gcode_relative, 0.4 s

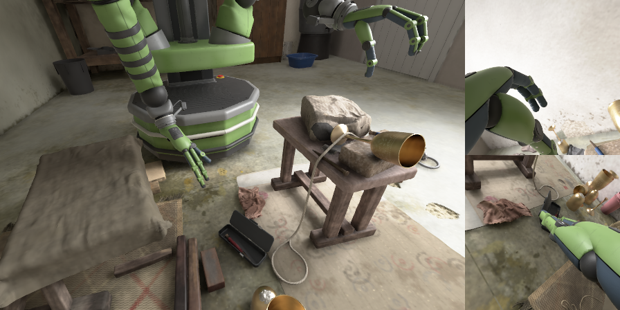R 446 -109 139, -12 -7 -99, 89 44 -14, 31, tips 63 122 85, 27 162 112, 4 174 119. L 653 399 472, 57 23 -79, -73 -30 -62, 79, tips 15 6 144, 23 -88 144, 6 -88 144. Camera 1074 -86 584, -81 20 -56, 26 96 -4

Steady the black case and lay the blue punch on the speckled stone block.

M2
